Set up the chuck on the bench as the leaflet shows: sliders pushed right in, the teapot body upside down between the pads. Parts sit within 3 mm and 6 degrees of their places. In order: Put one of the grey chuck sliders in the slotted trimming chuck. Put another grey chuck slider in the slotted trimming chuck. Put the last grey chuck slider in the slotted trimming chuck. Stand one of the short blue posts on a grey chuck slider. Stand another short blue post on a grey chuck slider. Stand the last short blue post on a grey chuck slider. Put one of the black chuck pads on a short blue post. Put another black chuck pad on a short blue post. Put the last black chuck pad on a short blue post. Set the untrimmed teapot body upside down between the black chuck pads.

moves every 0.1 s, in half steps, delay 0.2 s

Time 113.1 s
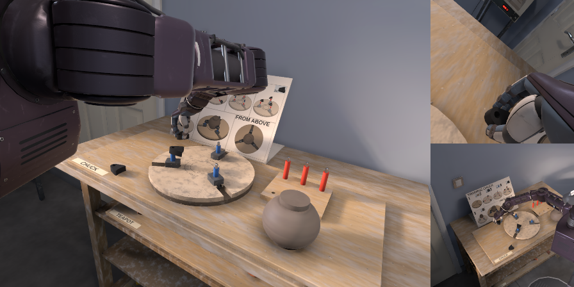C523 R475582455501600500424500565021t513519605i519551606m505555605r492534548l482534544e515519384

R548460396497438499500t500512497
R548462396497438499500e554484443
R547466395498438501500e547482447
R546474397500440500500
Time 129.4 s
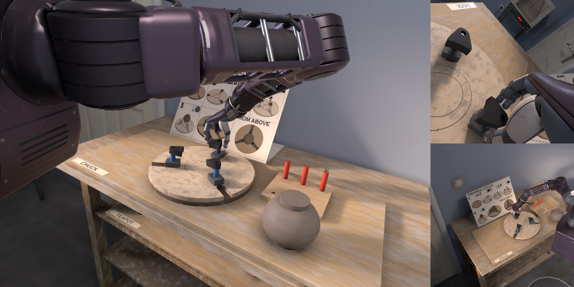C523 R505577431505600506417501556041t512512605i520566606m506565605r492534550l482534545e540505360

R517448456500496500500i500516500l500500501
R533452425498494501500i500510499r500500502
R546466400497492502500l500500502e540488399
R550478388497492502500r500500501e537500387
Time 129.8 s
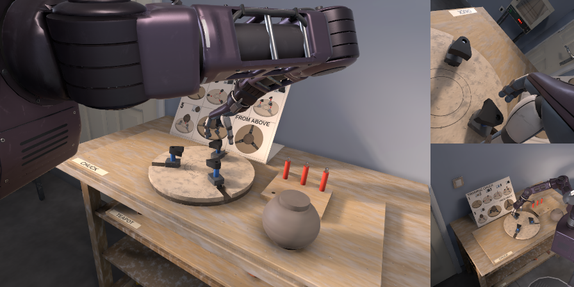C523 R507571428505600506417501555072t512496605i520581606m506582606r492534554l482533548e543502355

R551486385497490502500m500501500e532524378
R554490383496490500500
R556492382496490500500
R552490384496490500500
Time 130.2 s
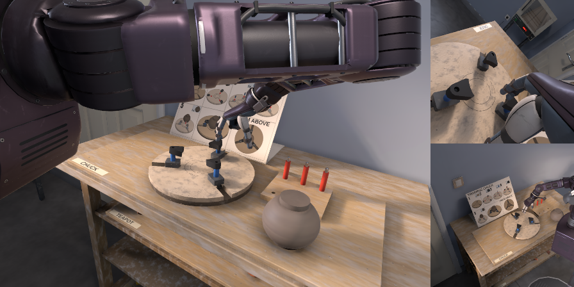C523 R517566407503600505414500551078t512493604i520585605m506585605r492534555l482533550e550502333

R554490383495490503500
R554490383495490503500
R554492383494490502500
R552492387496492500500
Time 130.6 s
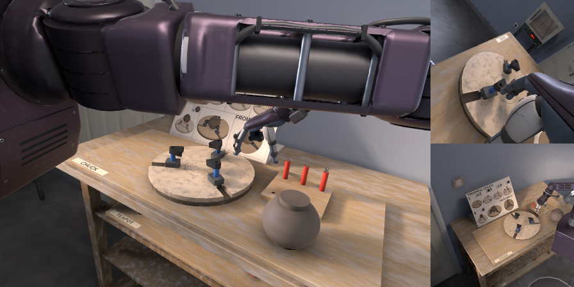C523 R528564383502600504411500545079t512493604i520585605m506585605r492534555l482533550e551509309

R546494400496492500500e474500424
R537494420e479480445
R525496449496494500500e489476471
R512498478
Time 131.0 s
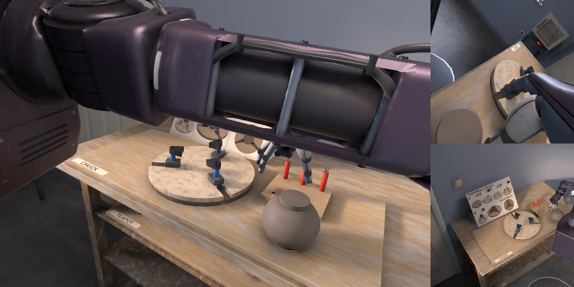C523 R539563361501600502408500540079t512493604i520585605m506585605r492534555l482533550e545513290

hold
hold
hold
hold
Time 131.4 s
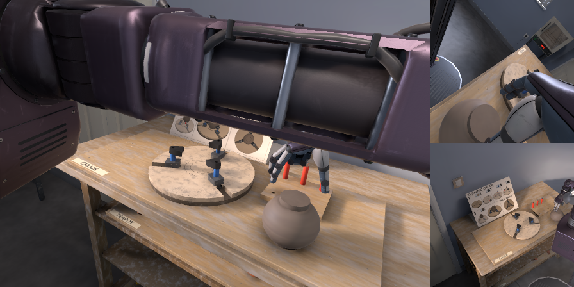C523 R542562354500600500407500537079t512493604i520585605m506585605r492534555l482533550e544510286

hold
hold
R498500504
hold
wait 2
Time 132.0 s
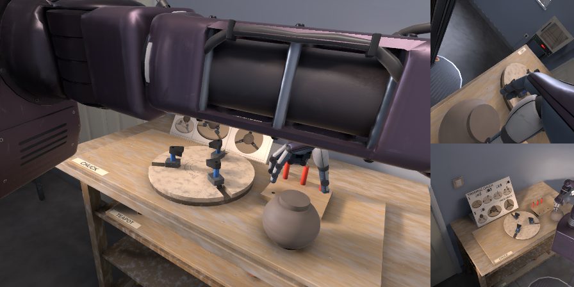C523 R542562354500600500407500537079t512493604i520585605m506585605r492534555l482533550e544510287

R498518501500502500500t500505500i500495500m500495500
R498536501e504490507
R498544501t500505500i500496500m500495500e504486507
R498540501t500504500i500496500m500495500e504494510
R498526501t500505500i500496500m500495500
